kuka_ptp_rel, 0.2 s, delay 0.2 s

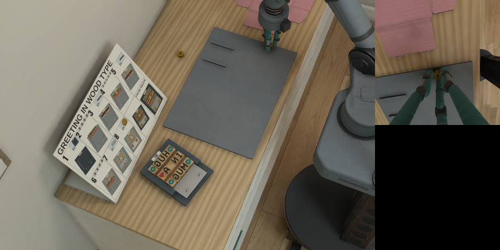R joints 75 -56 38 109 -9 38 -152, 444 -271 31, 0 0 -100, -85 -53 0, 23. Torso joints 721. Base. Camera 142 884 1644, 24 -40 -88, -91 -41 -6

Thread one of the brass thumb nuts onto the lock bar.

PTP_REL {A1 -1.67, A2 -0.76, A3 -4.71, A4 0.77, A5 -1.99, A6 4.47, A7 -0.31}
GRIP(17.4)
